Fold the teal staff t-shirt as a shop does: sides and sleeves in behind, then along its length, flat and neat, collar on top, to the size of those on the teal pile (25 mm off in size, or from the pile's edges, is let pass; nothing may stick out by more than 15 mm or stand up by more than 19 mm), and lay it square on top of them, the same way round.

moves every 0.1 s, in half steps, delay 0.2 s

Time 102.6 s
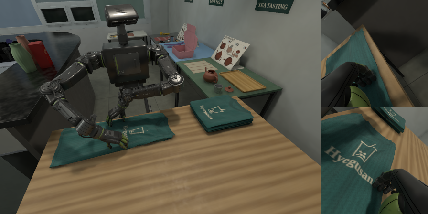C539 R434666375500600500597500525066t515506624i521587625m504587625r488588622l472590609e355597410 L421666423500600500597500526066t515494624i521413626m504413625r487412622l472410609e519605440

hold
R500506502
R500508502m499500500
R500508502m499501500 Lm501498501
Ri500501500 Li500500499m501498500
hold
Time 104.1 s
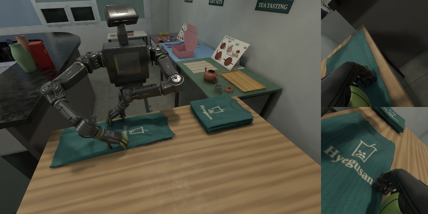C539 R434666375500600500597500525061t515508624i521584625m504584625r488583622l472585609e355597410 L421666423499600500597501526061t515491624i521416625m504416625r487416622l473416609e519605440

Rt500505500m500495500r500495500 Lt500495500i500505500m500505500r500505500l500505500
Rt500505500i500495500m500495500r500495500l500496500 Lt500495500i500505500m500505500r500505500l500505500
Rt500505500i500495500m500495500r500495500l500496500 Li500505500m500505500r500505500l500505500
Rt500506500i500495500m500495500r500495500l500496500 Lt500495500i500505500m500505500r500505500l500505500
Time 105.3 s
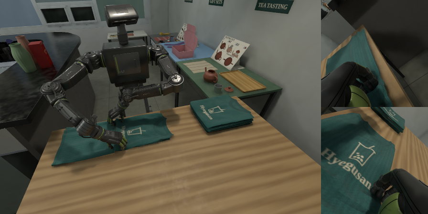C539 R435666375501600500597500525044t515511624i521570626m504569625r488563622l472569609e355597410 L421666423499600500597501526037t514481625i521428626m504430625r487435622l472435609e519605440

Ri500494500m500495500r500494500l500494500 Lt501493500i500506500m500505500r500505500l500505500
Ri500494500m500495500r500494500l500494500 Lt500492500i500506500m500505500r500505500l500505500
R496510503i500493500m500495500r500494499l501494500 Lt500492500i500507500m500506500r500505500l500505500
Ri500493499m500495500r500494499l501494500 Lt501491499i500507499m500506499r500506500l500505500
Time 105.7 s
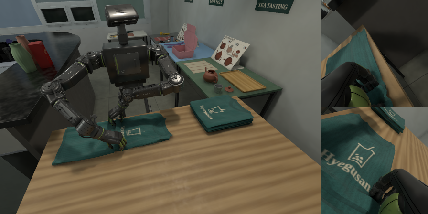C539 R435666375501600500597499525038t515511624i521565626m504564625r488556622l472561609e355597410 L421666423500600500597501526027t515476625i521433626m504435626r487441622l472442609e519605440

R496510503i500493499m500495500r500495500l500494500 Lt501491499i500508499m500506499r500506500l500505500
Ri500493499m500495500r500496500l500494500 Lt501491499i500508499m500505500r500506500l501505500
Rm500495500l500495500 Lt501492499i500505499m500504500r500506499l501504500
Ri500495500m500495500 Lt501497499i500501499m500505500
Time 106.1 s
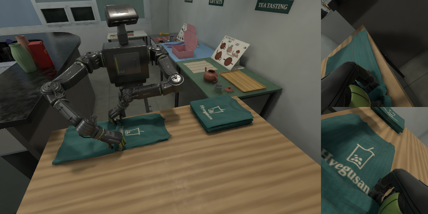C539 R435666375501600500597499525032t515511624i521558625m504558625r488549622l472553610e356597410 L421666423500600500597500526015t514470625i521439626m504442625r487448622l472448609e519605440

Ri500495500m500495500 Lt501498499m500505500
Ri500495500m500495500 Lm500505500
Ri500494499m500495500 Lm500506500
Rt500515499m500498499 Lm500506499
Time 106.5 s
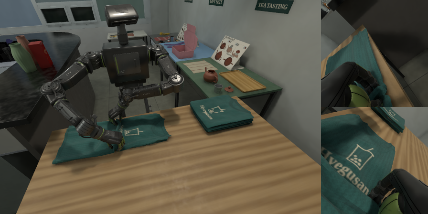C539 R435666375501600500597500525026t515511624i521552626m504552626r488547621l472549610e356597410 L421666423500600500597500525012t514470625i521439625m504446626r487452622l473451609e519605440

Rt501529496i499490496m500496497 Lt502484496i500506498m500503498r501497500l500496500
Rt503540490i498486493m501493496 Lt504471490i499512496m501506496r501497500l500497500
Rt504539487i498484491m501490496 Lt505462483i499517493m501509494r500498500
Lt505466484m501510495
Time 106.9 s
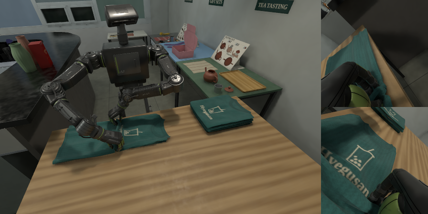C539 R434666375500600500597500525009t515523624i521545624m504548624r488547621l472549610e355597410 L421666423500600500597500525008t514468625i521442624m504449625r487451621l473449609e519605440

Rt503535487
Rm500491496 Lt505467484r500501500
R501508504 L501504504l500501500
R500508502t504535486 L501504506i499514494m501511495
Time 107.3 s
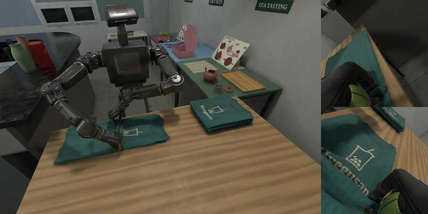C539 R434666375500600500597500525005t515526624i521547624m505546624r488547621l472549610e355597410 L421666423500600500597500525004t514465624i521444624m504447625r487449622l473448609e519605440

hold
R500508502 Lt505467484
L501506506
R500508500
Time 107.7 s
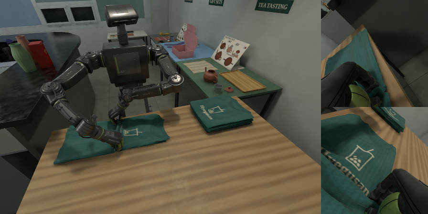C539 R434666375500600500597500525005t515526624i521547624m503545624r488547621l472549610e356597410 L421666423500600499597500526004t514465624i521444624m506447626r487450622l473449609e519605440

hold
hold
R500508500 L501506508
hold
R500508500
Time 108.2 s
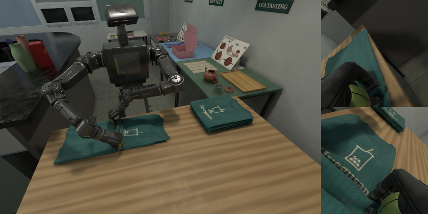C539 R434666374500600500597500525005t515526624i521547624m503545624r488547621l472549610e356597410 L421666423500600499597500526004t514465624i521444624m506447626r487450622l473449609e519605440

hold
R500508500
L501506508
R500508500
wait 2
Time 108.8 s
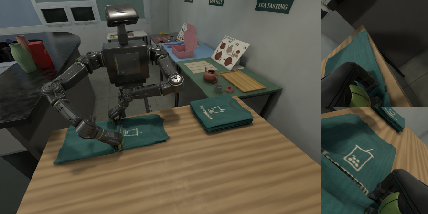C539 R435666374500600500597500525005t515527624i521547624m503545624r488547621l472549610e356598410 L421666424500600499597500526004t514465624i521444624m506447626r487450622l473449609e519606440

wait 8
R500502500 L501500506
R500494500e502492498 L501492508
R502480502e500486498 L501478506
R502464502e496482499 L501464504
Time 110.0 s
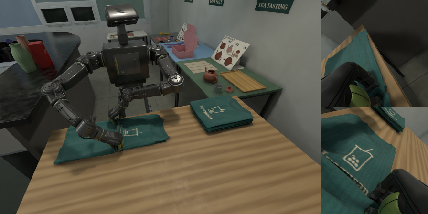C539 R435666374500600500597500525005t515527624i521548625m503546625r488547621l472549610e356597410 L421666424500600500597500526004t515464624i521444624m506447626r487450622l473449609e519605440

R502450502t503535487e496476499 L499452504e503466491
R503444504 L501446506
R504438501 L501440504
R504440501t504535486 L500442502
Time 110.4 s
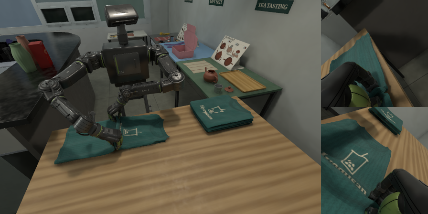C539 R435656374500600500597500525004t515528624i521548625m503546625r488547621l472549610e355592409 L421656424500600500597500526004t515464624i521444624m506447626r487450622l473449609e520599438

R504442501 L498442502
R504444501 L498444502
R504450501e502474498 L500452502
R503458504 L501460504
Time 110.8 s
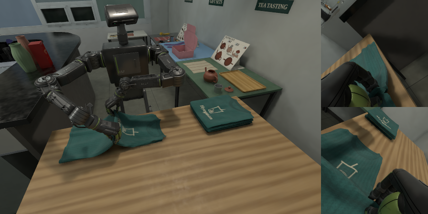C539 R435644373500600500597500525004t515528624i521548625m503546625r488547621l472549610e354587409 L421644424500600500597500526004t515464624i521444624m506447626r487450622l473449609e520592437

R503468504 L501468504
R502478502 L500478502
R502488502 L500490502
hold
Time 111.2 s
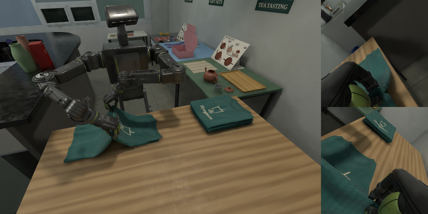C539 R436637374500600500597500525004t515528624i521548625m503546625r488547621l472549610e354583409 L420637424500600500597500526004t515464624i521444624m506447626r487450622l473449609e520588437

hold
hold
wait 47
R502486502 L503486504e500488500
R502472502 L503472504e502476500
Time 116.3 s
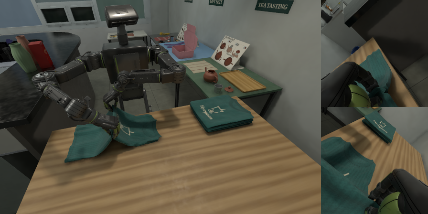C539 R436637374500600500597500525004t515528624i521548625m503546625r488547621l472549610e354583409 L420637424500600500597500526004t515464624i521444624m506447626r487450622l473449609e520588437

R502462502 L501460504
R501458504 L501456504
R500446502 L501448504
R500442502 L500444502
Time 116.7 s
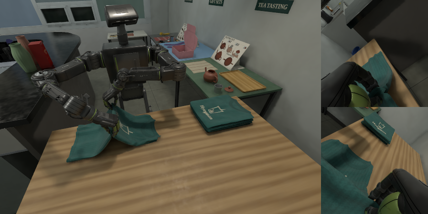C539 R436631373500600500597500525004t515528624i521548625m503546625r488547621l472549610e354580409 L420631424500600500597500526004t515464624i521444624m506447626r487450622l473449609e520583437

R503438504 L500438502
R503436504e506468501 L501434504
R500432502500498500500e508466501 L503434504
R500430502e510470500 L503432504
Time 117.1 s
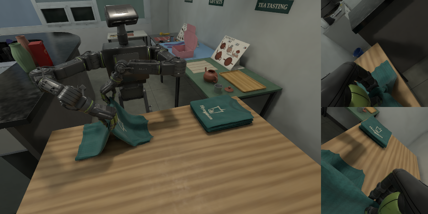C539 R436619374500600500597500525004t515528624i521548625m503546625r488547621l472549610e354574410 L420619424500600500597500526004t515464624i521444624m506447626r487450622l473449609e519576437

R502432502e511470502 L501432504
R503432504 L501432504
R503432504 L500432502
R503434504 L501434504
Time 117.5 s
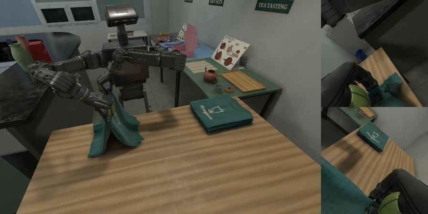C539 R436604373500600500597500526004t515528624i521548625m503546625r488547621l472549610e356567410 L420604424500600500597500526004t515464624i521444624m506447626r487450622l473449609e518568438

R500438502 L501438504
R500440502 L503442504
R502446502 L503448504
R503452504 L501452504e491472506
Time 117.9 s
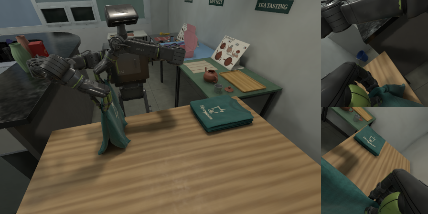C539 R436590373500600500597500526004t515528624i521548625m503546625r488547621l472549610e359562410 L420590424500600500597500526004t515464624i521444624m506447626r487450622l473449609e516562439

R503460504500500500500 L500460502e493476505
R500468502 L501468504e494484503
R500482502 L501482504
hold
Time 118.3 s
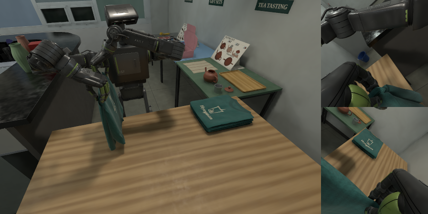C539 R436581374500600500597500526004t515528624i521548625m503546625r488547621l472549610e362558411 L420581424500600500597500526004t515464624i521444624m506447626r487450622l473449609e515557440

hold
hold
L503498504
R503490504e502488502 L503490504
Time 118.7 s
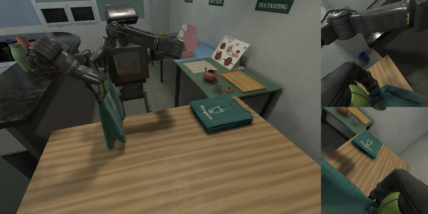C539 R436580373500600500597500526004t515528624i521548625m503546625r488547621l472549610e362558411 L420580424500600500597500526004t515464624i521444624m506447626r487450622l473449609e514556440

R503476504e502474502 L503476504e500480500
R503460504e504462499 L501460504e500464500
R503452504e504458499 L501452504e498456500
R502452502e504458499 L503454504e498458500
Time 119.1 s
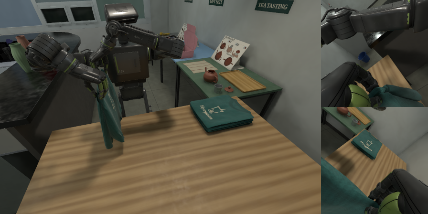C539 R436576373500600500597500526004t515528624i521548625m503546625r488547621l472549610e362553411 L420576424500600500597500526004t515464624i521444624m506447626r487450622l473449609e514552440

R500460502e502462498 L503462504e500464498
R501476504e500476498 L501476504e502476498
L500492502
hold
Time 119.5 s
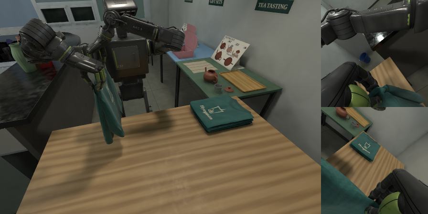C539 R436567373500600500597500526004t515528624i521548625m503546625r488547621l472549610e362544411 L420567424500600500597500526004t515464624i521444624m506447626r487450622l473449609e515543440

hold
hold
hold
hold
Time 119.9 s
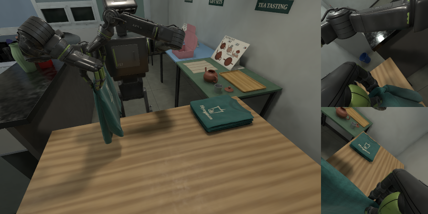C539 R436567373500600500597500526004t515528624i521548625m503546625r488547621l472549610e362545411 L420567424500600500597500526004t515464624i521444624m506447626r487450622l473449609e514544440

hold
hold
hold
hold
